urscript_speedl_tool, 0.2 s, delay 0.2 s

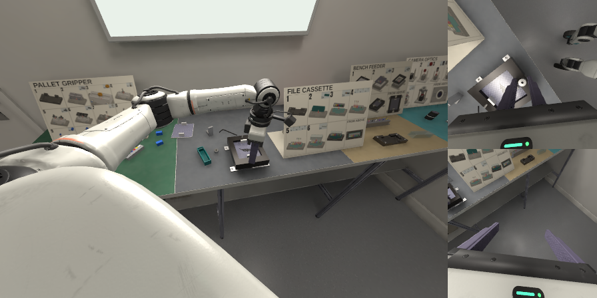R 416 190 -70, 30 83 47, 80 5 -59, 128. L 114 438 394, 0 100 0, -29 0 -96, 30. Base. Head 36 45. Camera 513, 0 71 71, 100 0 0

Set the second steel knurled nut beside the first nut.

speedl(in_tool([0.000, 0.000, 0.000, 0.00, 0.00, 0.00]), a=5) # right
rq_move(0) # right
speedl(in_tool([0.000, 0.001, 0.002, 0.00, 0.00, 0.71]), a=5) # left
rq_move(255) # left
set_base([0.000, 0.000, 0.00])
set_head([0.00, 0.00])
